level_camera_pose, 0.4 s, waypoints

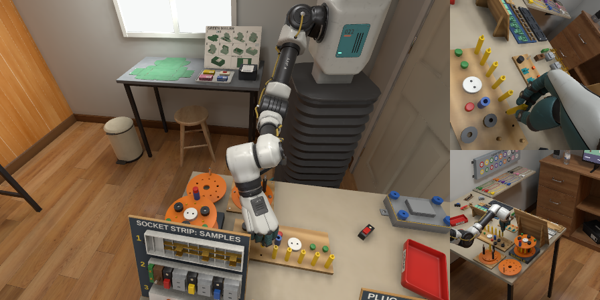R 82 580 320, 0 100 0, 37 0 -93, 4, tips 15 36 125, 23 57 125, 6 54 126, -10 41 60, -21 40 55. Base. Camera 685, -2 65 76, 100 4 0
R520645330500600500537500407004t500500500i500500500m500500500r500500500l500500500 B500500500

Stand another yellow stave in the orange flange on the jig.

R523634345500600501560500420000t500507498i500496499m500496498r500501497l500501497
